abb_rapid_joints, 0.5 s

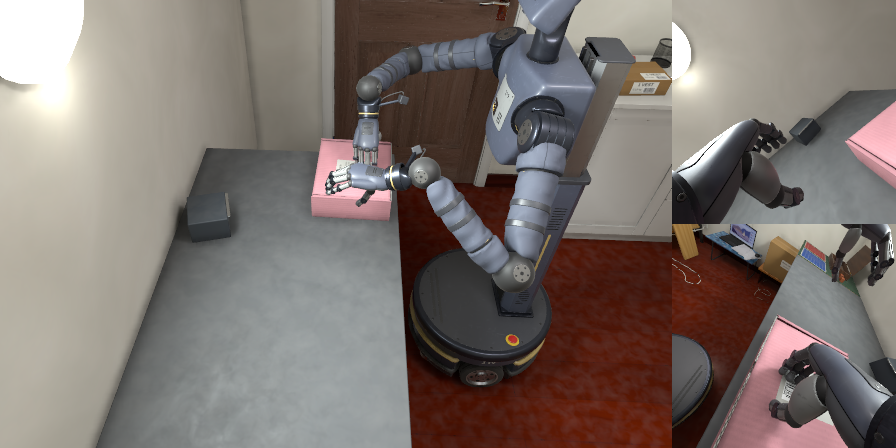R joints 66 28 -71 100 85 -71 -15, 458 -2 895, -13 -8 -99, 13 99 -9, 37, tips 15 20 124, 21 74 125, 4 70 124, -12 74 121, -28 77 109. L joints 13 48 -2 130 36 -63 24, 537 276 1007, 49 -10 -87, -85 17 -50, 69, tips 15 -4 124, 21 -89 125, 4 -89 125, -13 -89 122, -27 -92 108. Torso joints 664. Base. Camera 518 1270 1879, 3 -71 -70, -100 -5 1
T_ROB_R: MoveAbsJ [65.8,28.4,-71.0,100.2,84.7,-71.3,-14.5], vmax, fine, tool0;
T_ROB_R: g_MoveTo 37.4;
T_ROB_R: Set_thumb [14.8,19.9,123.9];
T_ROB_R: Set_index [21.1,74.2,125.3];
T_ROB_R: Set_middle [4.1,70.4,124.2];
T_ROB_R: Set_ring [-12.3,73.8,121.1];
T_ROB_R: Set_little [-27.6,76.8,109.4];
T_ROB_L: MoveAbsJ [12.9,47.9,-1.8,130.1,36.3,-63.1,23.8], vmax, fine, tool0;
T_ROB_L: g_MoveTo 69.4;
T_ROB_L: Set_thumb [14.8,-4.4,124.3];
T_ROB_L: Set_index [21.0,-88.8,125.1];
T_ROB_L: Set_middle [4.1,-88.9,124.8];
T_ROB_L: Set_ring [-12.9,-89.3,121.7];
T_ROB_L: Set_little [-27.5,-91.5,108.4];
Set_torso [664.3];
Set_base [0.0,0.0,0.0];

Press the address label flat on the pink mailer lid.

T_ROB_R: MoveAbsJ [66.0,24.8,-72.0,97.8,83.7,-71.4,-13.3], vmax, fine, tool0;
T_ROB_R: g_MoveTo 43.6;
T_ROB_R: Set_thumb [15.0,20.6,123.9];
T_ROB_R: Set_index [21.0,73.7,125.3];
T_ROB_R: Set_middle [4.1,82.8,127.7];
T_ROB_R: Set_ring [-11.9,75.3,121.4];
T_ROB_R: Set_little [-28.0,76.3,109.4];
T_ROB_L: MoveAbsJ [13.0,47.9,-1.8,129.7,36.5,-62.9,23.7], vmax, fine, tool0;
T_ROB_L: g_MoveTo 69.3;
T_ROB_L: Set_thumb [14.8,-4.7,124.3];
T_ROB_L: Set_index [21.0,-89.1,125.1];
T_ROB_L: Set_middle [4.1,-88.7,124.9];
T_ROB_L: Set_ring [-12.9,-89.1,121.7];
T_ROB_L: Set_little [-28.0,-91.1,108.4];
Set_base [-0.1,0.0,0.0];
